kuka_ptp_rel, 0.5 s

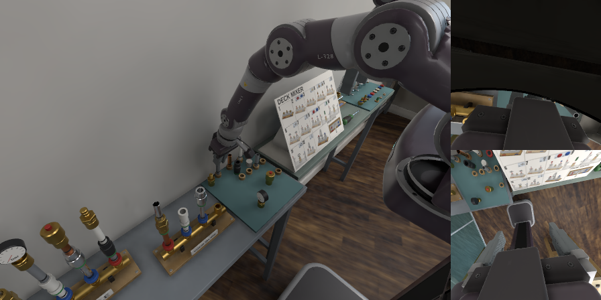R joints -13 2 18 126 0 34 14, 327 -125 383, 0 0 -100, 0 -100 0, 94. L joints -2 65 30 58 -4 10 6, 581 171 98, 29 0 -96, 0 -100 0, 14. Torso joints 945. Base. Camera 124 585 677, 54 -53 -65, -69 -72 1

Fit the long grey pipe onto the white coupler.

R: PTP_REL {A1 -0.05, A2 -0.07, A3 0.00, A4 0.07, A5 -0.02, A6 -0.02, A7 0.07}
L: PTP_REL {A1 1.76, A2 -15.16, A3 3.04, A4 10.56, A5 -2.18, A6 1.86, A7 4.50}
L: GRIP(0.0)
